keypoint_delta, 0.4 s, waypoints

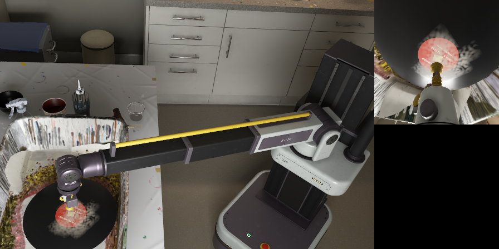R -277 1117 721, -8 100 -4, 89 9 45, 40. Camera 1249, 7 70 72, 100 -10 0

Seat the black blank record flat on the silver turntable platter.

R554434523436461473427499469
